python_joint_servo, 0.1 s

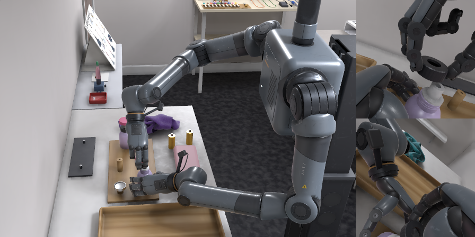R joints 55 41 -64 96 90 -57 -40, 526 6 142, 0 -1 -100, -9 100 -1, 32, tips 16 23 123, 26 70 124, 6 72 125, -14 43 56. L joints -6 16 -23 95 -164 18 -116, 519 -1 57, 35 -77 -53, -91 -42 0, 68, tips 17 -4 123, 27 -89 125, 6 -89 125, -16 -89 121. Torso joints 753. Base. Camera 439 1154 1002, -2 -86 -51, -100 1 2
right.servo_j([0.964, 0.722, -1.120, 1.681, 1.570, -0.999, -0.699])
right.gripper.move(0.032)
right.move_thumb(0.016, 0.023, 0.123)
right.move_index(0.026, 0.070, 0.124)
right.move_middle(0.006, 0.072, 0.125)
right.move_ring(-0.014, 0.043, 0.056)
left.servo_j([-0.112, 0.272, -0.409, 1.652, -2.857, 0.315, -2.017])
left.gripper.move(0.068)
left.move_thumb(0.017, -0.004, 0.123)
left.move_index(0.027, -0.089, 0.125)
left.move_middle(0.006, -0.089, 0.125)
left.move_ring(-0.016, -0.089, 0.121)
torso.move(0.753)
base.move(0.000, 0.000, 0.000)

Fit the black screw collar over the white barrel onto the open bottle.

right.servo_j([0.962, 0.724, -1.119, 1.683, 1.569, -0.997, -0.696])
right.gripper.move(0.018)
right.move_thumb(0.018, 0.039, 0.119)
right.move_index(0.025, 0.063, 0.122)
right.move_middle(0.006, 0.061, 0.122)
right.move_ring(-0.013, 0.042, 0.057)
left.move_index(0.027, -0.089, 0.124)
base.move(0.000, 0.000, -0.001)
